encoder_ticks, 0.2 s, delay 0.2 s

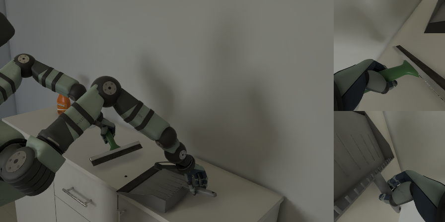R joints 128 -3 -38 97 -29 7 -18, 577 -388 50, 4 -30 -95, 99 15 -1, 18, tips 13 23 105, 17 53 105, 3 53 106, -10 53 102. L joints 124 16 54 99 53 8 -10, 565 80 77, 0 0 -100, -100 2 0, 2, tips 12 -31 103, 17 -46 104, 3 -45 104, -11 -48 101. Torso joints 620. Camera -278 -961 712, 71 61 -34, 66 -75 5
3508,2013,1619,3149,1714,2122,1845,18,13,23,105,17,53,105,3,53,106,-10,53,102,3463,2230,2661,3175,2654,2139,1940,2,12,-31,103,17,-46,104,3,-45,104,-11,-48,101,620

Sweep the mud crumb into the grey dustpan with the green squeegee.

3513,1986,1632,3178,1751,2131,1893,2,14,35,102,18,49,104,4,49,104,-11,51,102,3435,2121,2671,3102,2770,2123,2149,0,13,-37,101,17,-41,102,3,-45,103,-11,-48,101,621
